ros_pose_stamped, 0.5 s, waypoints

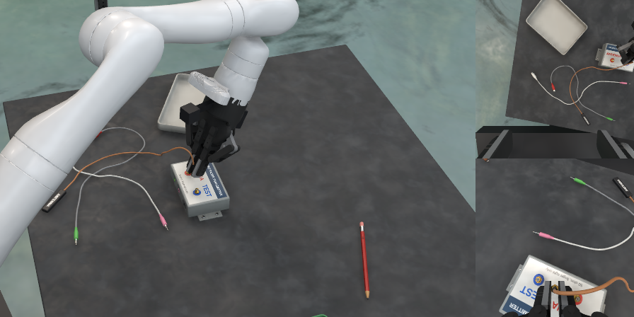R 547 -192 926, -49 -11 -86, -21 98 0, 8. L 458 39 1180, 0 0 -100, 0 -100 0, 85. Camera 37 -1129 1903, 40 63 -67, 86 -51 4
right_pose: {position: {x: 0.5475, y: -0.1923, z: 0.9260}, orientation: {x: 0.103, y: -0.960, z: 0.028, w: 0.260}}
right_gripper: {position: 0.0075}
left_pose: {position: {x: 0.4581, y: 0.0393, z: 1.1797}, orientation: {x: 1.000, y: 0.000, z: 0.000, w: 0.001}}
left_gripper: {position: 0.0854}

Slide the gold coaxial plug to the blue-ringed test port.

right_pose: {position: {x: 0.5425, y: -0.2157, z: 0.9192}, orientation: {x: 0.103, y: -0.960, z: 0.028, w: 0.260}}
right_gripper: {position: 0.0049}
left_pose: {position: {x: 0.4582, y: 0.0392, z: 1.1797}, orientation: {x: 1.000, y: 0.000, z: 0.000, w: 0.000}}
